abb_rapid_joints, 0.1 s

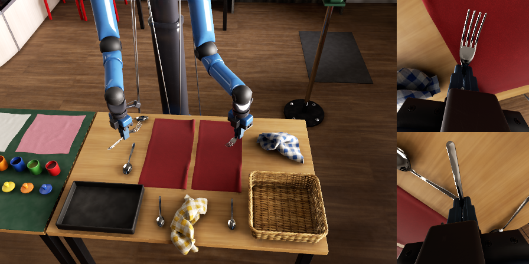R joints -24 17 74 0 -91 52, 501 -29 70, 0 0 -100, -47 -88 0, 6. L joints 37 7 87 0 -94 -66, 399 460 66, 0 0 -100, -48 -88 0, 7. Torso joints 774. Base. Camera 1445 548 1156, -68 -17 -72, -22 98 -3
T_ROB_R: MoveAbsJ [-24.0,17.1,74.4,-0.3,-91.3,51.9], vmax, fine, tool0;
T_ROB_R: g_MoveTo 6.4;
T_ROB_L: MoveAbsJ [37.4,7.2,87.0,0.0,-94.1,-66.3], vmax, fine, tool0;
T_ROB_L: g_MoveTo 6.5;
Set_torso [774.3];
Set_base [0.0,0.0,0.0];

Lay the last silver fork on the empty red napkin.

T_ROB_R: MoveAbsJ [-27.7,17.0,74.4,-0.2,-91.3,63.9], vmax, fine, tool0;
T_ROB_R: g_MoveTo 0.0;
T_ROB_L: MoveAbsJ [36.2,5.8,88.7,0.0,-94.4,-73.1], vmax, fine, tool0;
T_ROB_L: g_MoveTo 0.4;
